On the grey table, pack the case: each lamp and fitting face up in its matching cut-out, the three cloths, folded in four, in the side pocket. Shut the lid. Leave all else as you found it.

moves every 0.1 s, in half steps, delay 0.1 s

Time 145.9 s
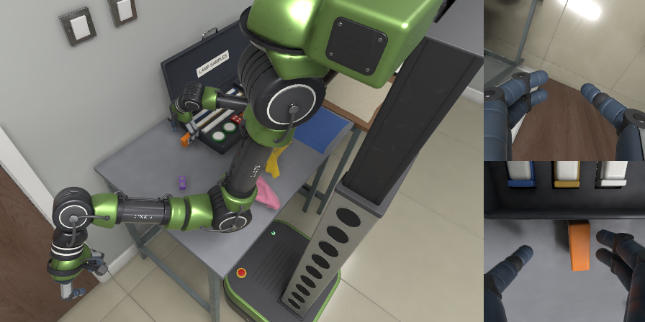C550 R452726476500600500583500444072t500455646i512543647m488544647e552664454 L414696320501600500468500405037t500528646i512474647m488474647e499668357

R493500506
R492498507
R492496509
R492494509
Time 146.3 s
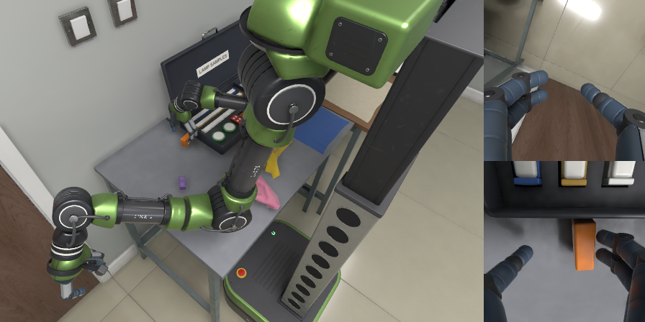C550 R450726477500600500584500445072t500455646i512544647m488544647e550663454 L414696320501600500468500405037t500528646i512474647m488474647e499668357

R492494507
R492494507
R492494507
R492494509
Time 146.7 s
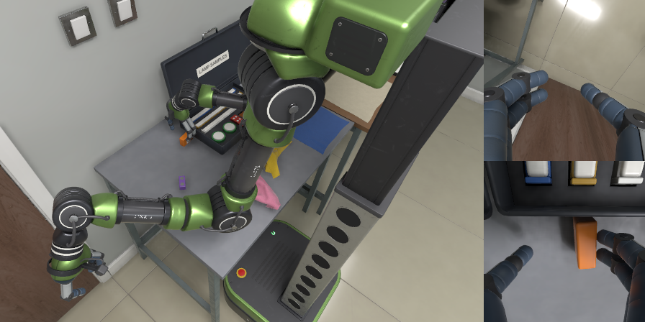C550 R448725478500600500584500445072t500455646i512544647m488544647e548662455 L414696320501600500468500405037t500528646i512474647m488474647e499668357

R492494509
R492496507
R492496507
R492496507
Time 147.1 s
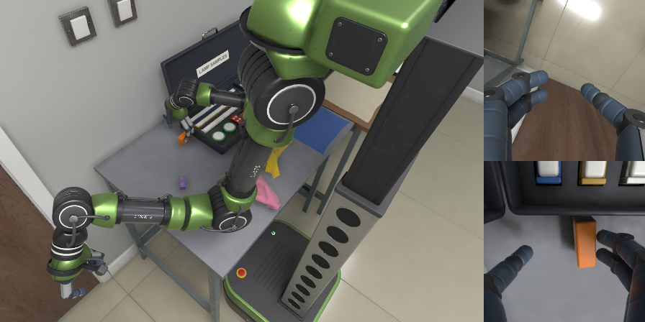C550 R446724479500600499584500445072t500455646i512544647m488544647e546661456 L414696320501600500468500405037t500528646i512474647m488474647e499668357

R493496506
R493496506
R495496506
hold
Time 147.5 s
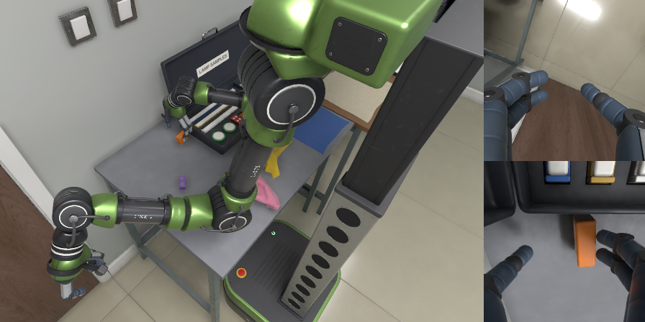C550 R445724480500600499584500445072t500455646i512544647m488544647e545660456 L414696320501600500468500405037t500528646i512474647m488474647e499668357

hold
hold
hold
R506500498501500502500
